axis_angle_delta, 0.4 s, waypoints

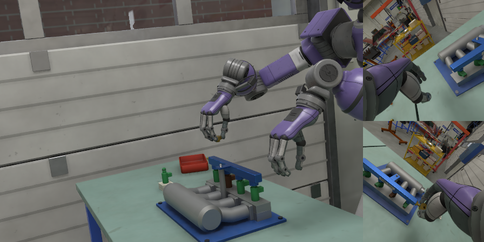R 548 -192 181, 0 0 -100, 100 4 0, 17, tips 15 32 124, 22 63 125, 4 65 126, -13 60 122. L 586 173 159, 0 0 -100, -100 6 0, 36, tips 15 -22 124, 21 -72 126, 4 -72 125, -12 -73 122. Camera 1187 887 437, -43 -89 -15, -89 45 -12

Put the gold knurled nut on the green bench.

right position: -3.3 -5.6 -5.2; rotation: 0.02 0.04 -1.00 5.5; gripper: 0.2; thumb: 0.0 1.3 -0.4; index: -0.1 -0.6 -0.2; middle: 0.1 -0.8 -0.3; ring: 0.0 -0.1 0.0
left position: 0.0 0.0 0.0; rotation: 0.43 -0.82 0.38 0.2; gripper: 3.6; thumb: 0.0 0.0 0.0; index: 0.0 0.0 0.0; middle: 0.0 0.0 0.0; ring: 0.0 0.0 0.0
